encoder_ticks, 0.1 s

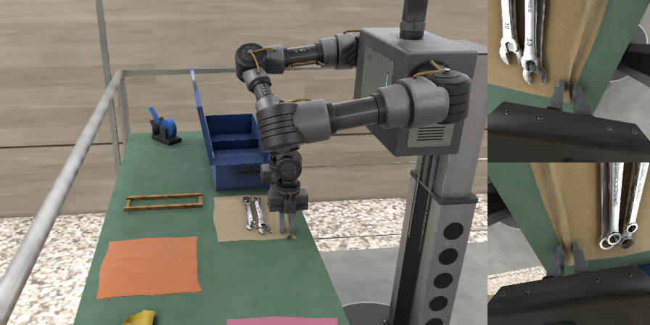R joints 88 5 -127 113 -64 -14 107, 374 -127 15, 0 -14 -99, 100 -1 0, 17. L joints 84 4 -120 109 -63 -16 103, 379 64 13, 0 0 -100, -100 0 0, 17. Torso joints 778. Base. Camera 637 1274 786, -10 -91 -41, -99 11 0
3044,2103,602,3338,1324,1890,3262,17,2999,2098,687,3291,1332,1871,3216,17,778,0,0,2048

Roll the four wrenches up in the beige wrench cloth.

3044,2105,602,3330,1325,1893,3254,12,2997,2100,686,3280,1335,1874,3204,11,778,0,0,2048
